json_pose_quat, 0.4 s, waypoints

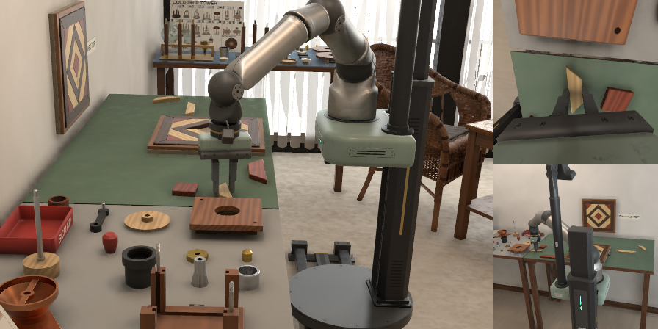R 405 562 21, 0 0 -100, 98 18 0, 24. Base. Camera 373 1979 569, -1 -94 -33, -100 0 3
{"arm": {"position": [0.405, 0.562, 0.021], "rotation": [0.001, 0.640, 0.768, 0.000], "gripper": 0.024}, "base": [0.000, 0.000, 0.000]}

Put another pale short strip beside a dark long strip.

{"arm": {"position": [0.406, 0.553, 0.053], "rotation": [0.001, 0.627, 0.779, 0.001], "gripper": 0.000}}
